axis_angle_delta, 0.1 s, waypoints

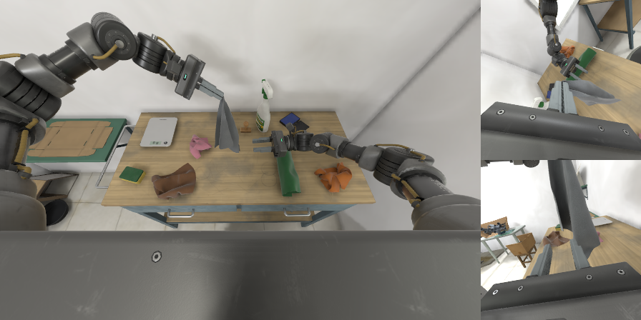R 526 -67 1018, -5 100 -5, 100 5 0, 36. L 560 67 1242, -13 -85 -52, -37 53 -76, 2. Base. Head 0 59. Camera 118 -1 1573, 52 0 -86, 0 -100 0

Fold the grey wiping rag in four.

right position: 0.2 2.6 0.0; rotation: -0.61 0.03 -0.79 1.0; gripper: 3.0
left position: 0.0 0.1 -0.1; rotation: 0.03 -0.03 1.00 0.4; gripper: 0.0
base: 0.0 0.0 0.0
